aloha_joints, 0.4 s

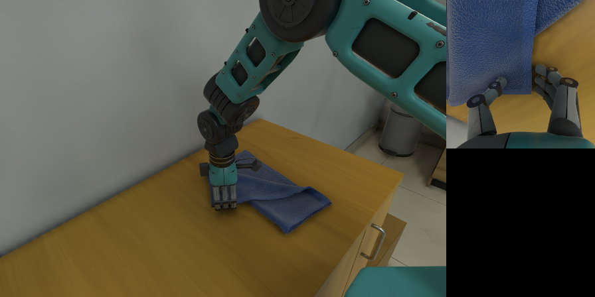R joints -44 59 90 3 28 -143, 427 370 16, 6 1 -100, -99 -10 -6, 45, tips 0 -30 122, 19 29 123, 0 29 123, -19 29 123. Camera -92 342 509, 83 4 -55, 2 -100 -4
[-0.761, 1.032, 1.572, 0.045, 0.487, -2.502, 0.42, 0.000, -0.030, 0.122, 0.019, 0.029, 0.123, 0.000, 0.029, 0.123, -0.019, 0.029, 0.123]

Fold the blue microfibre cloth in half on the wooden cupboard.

[-0.758, 1.040, 1.560, 0.049, 0.488, -2.506, 0.34, 0.000, -0.025, 0.121, 0.019, 0.024, 0.123, 0.000, 0.024, 0.123, -0.019, 0.024, 0.123]
